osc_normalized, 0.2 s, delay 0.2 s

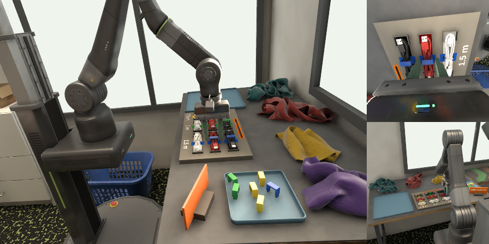R 529 -118 42, 0 0 -100, -100 0 0, 37. Base. Camera 510 -841 433, -10 90 -41, 99 6 -11

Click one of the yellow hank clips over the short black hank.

[0.024, -0.054, 0.097, 0.000, 0.001, 0.119, 0.33, 0.000, 0.000, 0.000]
